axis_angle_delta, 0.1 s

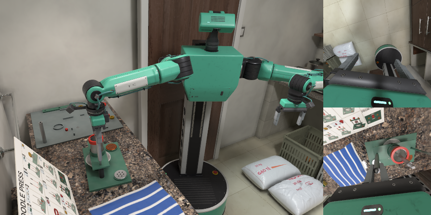R 611 -569 219, 0 0 -100, -96 -30 0, 17. L 448 318 188, 0 0 -100, 0 -100 0, 110. Base. Camera 1448 -392 814, -88 7 -47, 7 100 3

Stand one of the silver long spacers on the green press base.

right position: -0.1 0.0 -2.1; rotation: -0.44 0.85 -0.30 0.2; gripper: 0.0
left position: 0.0 0.0 0.0; rotation: 0.39 -0.92 0.01 0.1
base: 0.0 0.0 0.0
